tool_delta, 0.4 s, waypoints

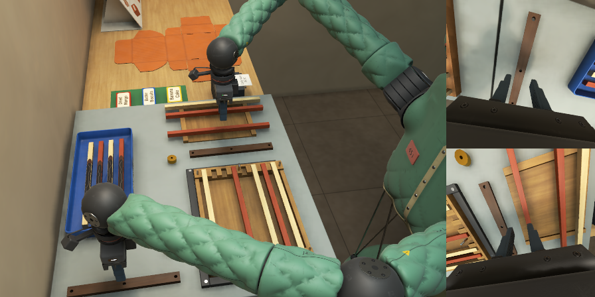R 2 865 1134, 0 100 0, -11 1 99, 28. L -226 888 596, 0 100 0, -17 0 99, 40. Camera 966, 0 67 75, 100 0 0

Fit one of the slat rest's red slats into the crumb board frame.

R510520501500501495500 L500500501
